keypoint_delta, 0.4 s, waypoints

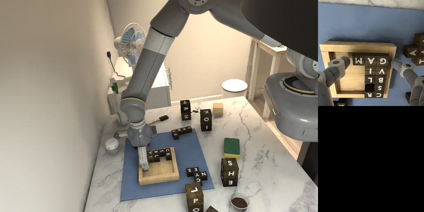R -140 662 645, 0 100 3, -7 -3 100, 85, tips 0 -55 176, 30 113 166, 0 53 178, -30 115 165. Camera 721, -7 54 84, 99 12 0

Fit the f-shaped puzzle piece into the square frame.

R502482499501501495500500504t500499500i500510492m500501500r500509492
